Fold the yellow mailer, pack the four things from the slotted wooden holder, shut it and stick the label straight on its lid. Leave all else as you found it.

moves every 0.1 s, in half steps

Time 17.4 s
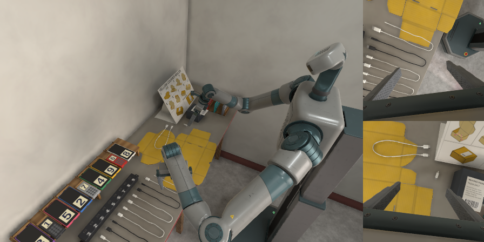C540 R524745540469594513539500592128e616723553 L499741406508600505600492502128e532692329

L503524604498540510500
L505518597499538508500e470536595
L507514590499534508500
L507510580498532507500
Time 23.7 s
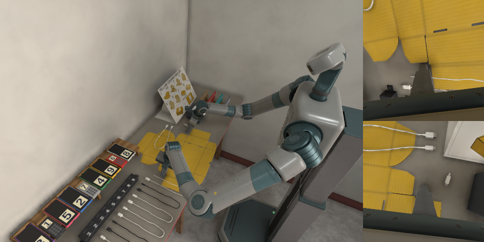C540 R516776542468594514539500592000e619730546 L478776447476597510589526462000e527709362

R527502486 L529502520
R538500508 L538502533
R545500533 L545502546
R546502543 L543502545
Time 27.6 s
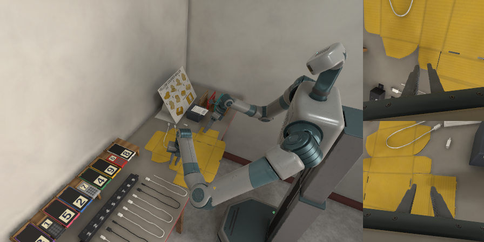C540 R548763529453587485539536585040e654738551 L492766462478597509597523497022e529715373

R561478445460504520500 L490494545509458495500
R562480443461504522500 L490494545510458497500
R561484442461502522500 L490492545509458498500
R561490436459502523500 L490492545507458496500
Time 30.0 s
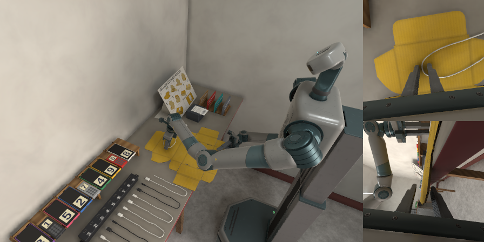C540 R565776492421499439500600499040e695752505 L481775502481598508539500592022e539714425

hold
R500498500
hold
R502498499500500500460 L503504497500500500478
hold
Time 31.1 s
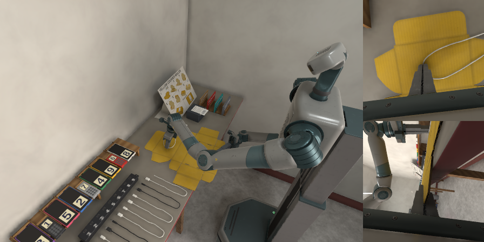C540 R565776492421500439500600500003e695752506 L481774502481598508539500592002e539715425

L502444506502500499500
R503498497 L496428514504500499500
L488424526508500501500
L478424539514500501500
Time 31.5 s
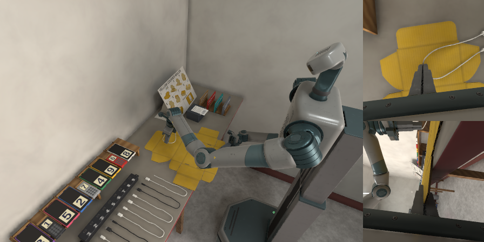C540 R565776492421500439500600500003e695752506 L480763506481597511539497592002e536711425

L470424548517500502500
L465426552518500503500
L464424553519500505500
L464426553521498503500
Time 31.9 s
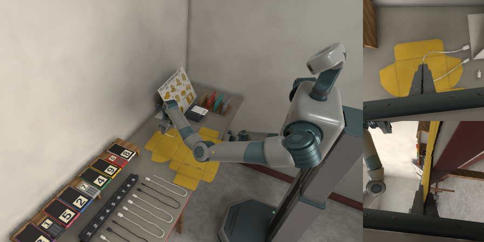C540 R565776492421500439500600500003e695752506 L474751515479596521539488592002e534704429

L470436545518498503500
L483460527
hold
hold
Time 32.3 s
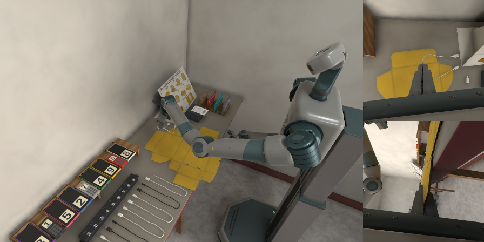C540 R565776492421500439500600500003e695752506 L471744520478594527538483591002e532699432

hold
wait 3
R500498497 L501498494
hold
L501498494
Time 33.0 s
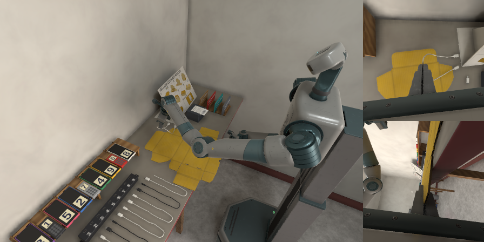C540 R565776492421500439500600500003e695752505 L471744519478594527538483591002e532700432

hold
hold
hold
R518484490493488504500
R536470484484476506500
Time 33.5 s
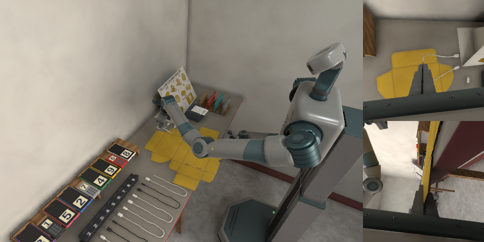C540 R565776492421499438500600499003e695752506 L471744519478594527538483591002e532700432

R549458480479468507500
R552454481477466506500
R551458484479466507500
R551464484481466505500
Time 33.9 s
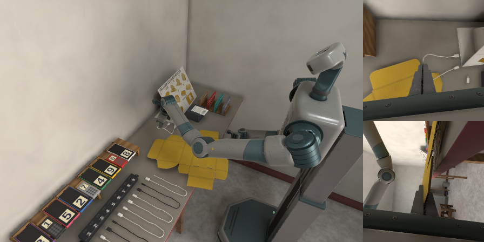C540 R574769489435488425498599486003e694751513 L471744519478594527538483591002e532700432

R550476482487466503500
R547488479493466501500
R534494485498476501500
hold
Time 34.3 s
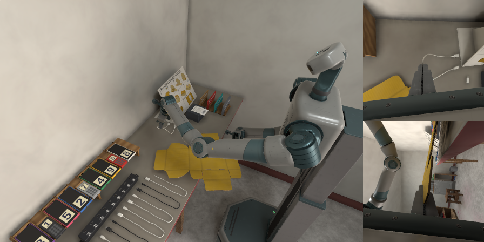C540 R581766486451483415501598480003e691750519 L471744519478594527538483591002e532700432

hold
R502498496
hold
hold
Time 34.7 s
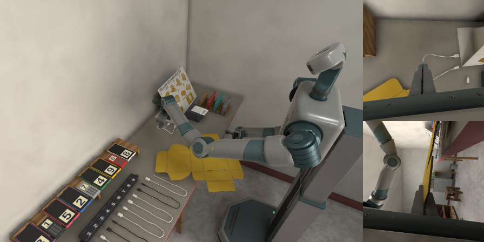C540 R582766486452484414501598481003e692750520 L471744519478594527538483591002e532700432

hold
L491524476493500501500
L481552456487502500500
L475574438482502500500
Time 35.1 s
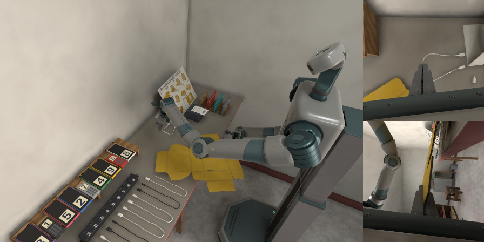C540 R582766486452484414501598481003e691750520 L469750515478595522538487591002e532700432

L474578434480502501500
L476576437480500501500
L478576443481500502500
L483574454487500500500
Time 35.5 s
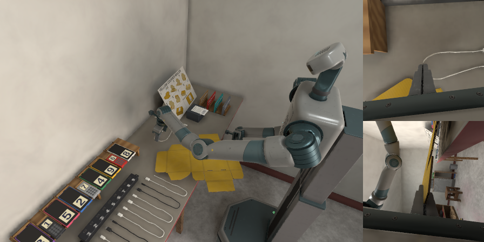C540 R582766486452484414501598481003e691750520 L464763505478597512539498592002e532701430

L488572466493500501500
L495564478
L499552486
L501530492
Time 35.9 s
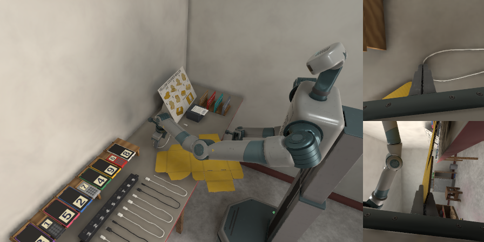C540 R582766486452484414501598481003e691750520 L463775502478597510539500592002e534703431

hold
hold
hold
L500500497500500500540
L500500497500500500540
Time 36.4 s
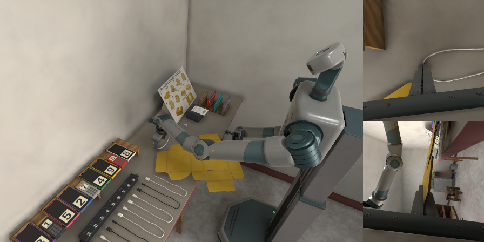C540 R582766486452484414501598481003e691750520 L463775502478597510539500592014e534703431

L502500496500500500540
L501500494500500500518
hold
hold
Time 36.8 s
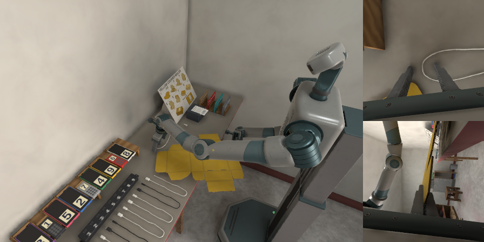C540 R582766486452484414501598481003e691750520 L463775502478597510539500592060e534703431

L499480496
L497444497
L501416489504500499500
L508408472511502494500e473506442
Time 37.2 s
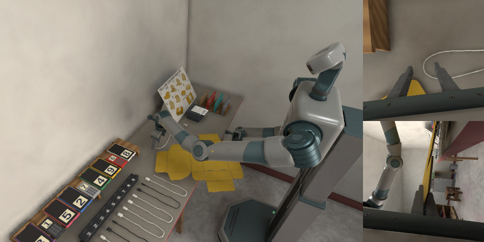C540 R582766486452484414501598481003e691750520 L463767501478597511539499592060e532702429

L519422445518502488500
L526436419527504480500
L532446401532504476500
L534450394535506474500
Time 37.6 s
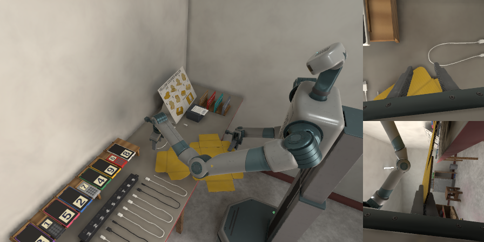C540 R582766486452484414501598481003e692750520 L467756488489596526539480590060e529710411

L536450393537506472500
L536450393537506472500
L539450393537506472500
L543452395537506472500
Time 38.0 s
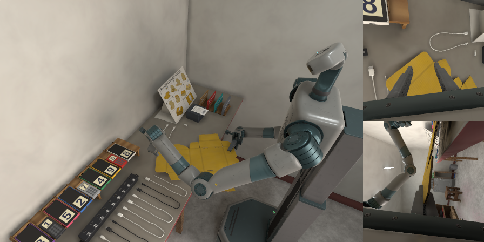C540 R582766486452484414501598481003e692750520 L473747470504589546537456582060e531717390

L550458397537506472500
L559468399537504472500
L572480402537504472500e544532386
L587490405535506474500e557536383
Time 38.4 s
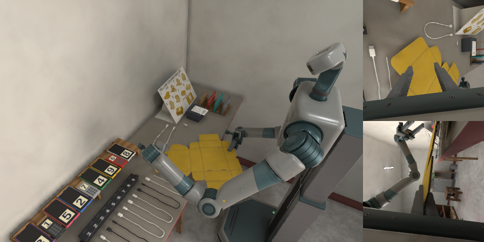C540 R582766486452484414501598481003e691750520 L483743453518575563531435569060e537724373

L596498405535506474500
L601502409537506472500
L604504409537506472500e589540403
L604502409537506472500e589528398
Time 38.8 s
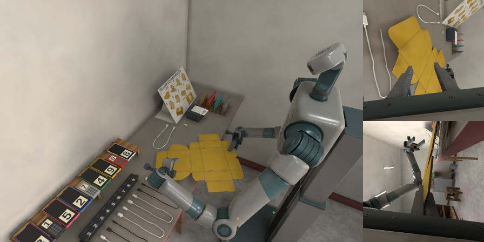C540 R582766486452484414501598481003e691750520 L499743438530557576522418553060e551731354

L603502407535506474500
L603502407535506474500
L597508420536506475500
L592520442535504476500
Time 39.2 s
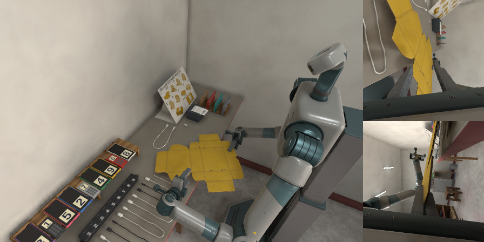C540 R582766486452484414501598481003e691750520 L516744423539535585510406534060e567736339

L583538478529504479500
L574554514523504481500
L563556541519504485500
L550544554
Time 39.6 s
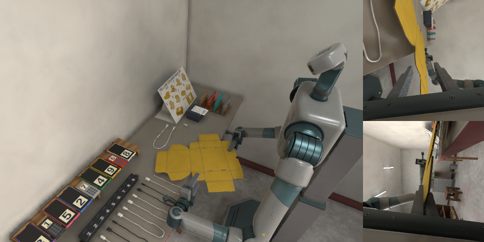C540 R582766486452484414501598481003e691750520 L528753425544518588500402520060e580742341

L540528558
L536518559502500499500
L528510547
L516504528
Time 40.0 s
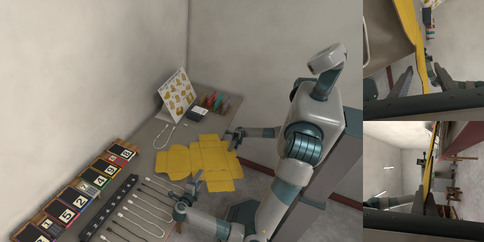C540 R582766486452484414501598481003e691750520 L533756434544516588499402519060e584746346

L507500512
hold
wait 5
L501500502
hold
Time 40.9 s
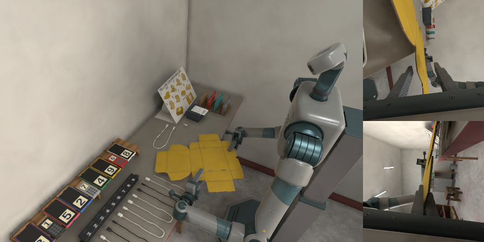C540 R582766486452484414501598481003e691750520 L534757435544517588499402519060e584746347

hold
L503498500
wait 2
L502498499500500500460
L502498499500500500460
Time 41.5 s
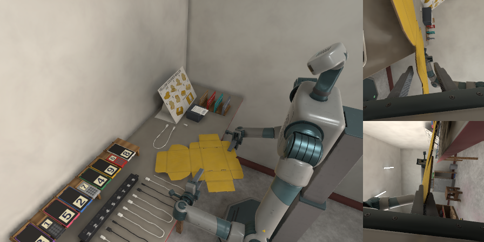C540 R582766486452484414501598481003e691750520 L534757435544516588499402519042e584746347

L502498499500500500460
L503498500501500502473
hold
hold
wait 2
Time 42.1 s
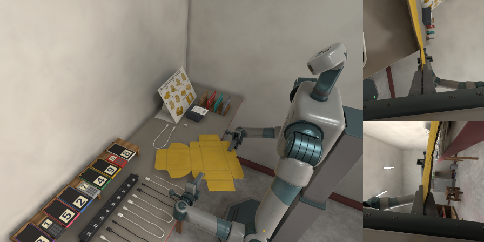C540 R582766486452483414501598481003e691750520 L534757435544516588499402518002e585746347

R498496501499500493500 L497496505492504506500
R494492502499500480500 L487492513483508517500
R491490505499502467500 L478486521474512524500
R487488506501502460500 L475484526469512531500e435478507
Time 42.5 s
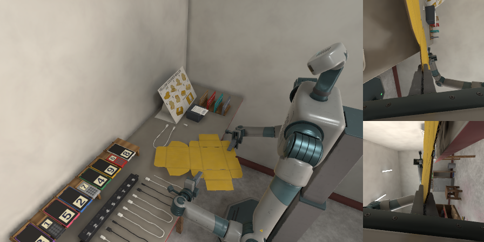C540 R581765486450488414510598480003e693749522 L532756437545526585507404526002e580744347

R485488507500500459500 L476484528468512534500
R485488507498500457500 L478486526470510535500
R485488507498500457500 L479486528471508537500
R484488506498500457500 L479486528472508536500
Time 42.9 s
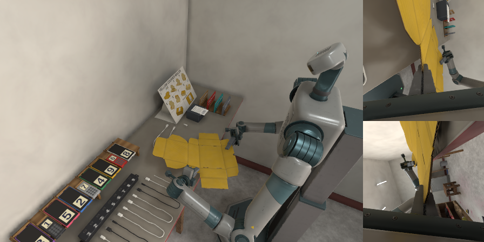C540 R578763488448499415533592479003e695746529 L527754441543550575527414543002e569740348

R478490508498502457500 L476490530474506537500
R471494509498502457500 L468498534477506538500
R463498512500504456500 L461506535479504538500
R459500513500504456500 L458510537482504538500
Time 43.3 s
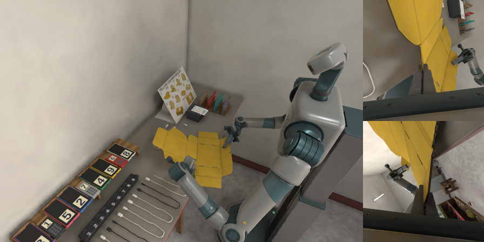C540 R574763490448512415555581478003e692742538 L522753447532569564545429554002e560737351

R456502513500504456500 L458512537485502538500
R456502513498506457500 L458512537486502540500
R456502513498506457500 L458512537488500539500
R456502513497506456500 L461514537489498540500
